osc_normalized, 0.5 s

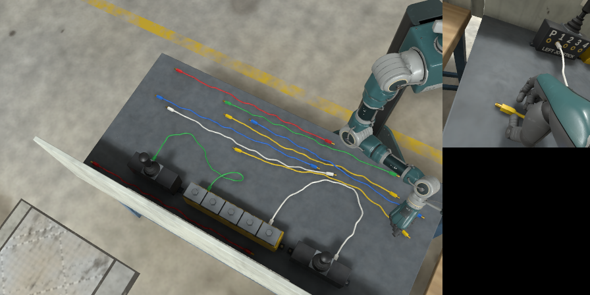R 492 -161 17, 24 9 -97, 39 -92 1, 13, tips 17 27 106, 17 67 108, 6 43 74, -10 40 66, -21 39 59. Base. Camera 704 -775 1760, -39 1 -92, 23 97 -9

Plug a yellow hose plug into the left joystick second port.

[0.021, 0.019, -0.086, -0.001, 0.003, 0.016, 0.73, 0.000, 0.000, 0.000, 0.000, 0.000, 0.000, 0.000, 0.000, 0.000, 0.000, 0.000, 0.000, 0.000, 0.000, 0.000, 0.000, 0.000, 0.000]
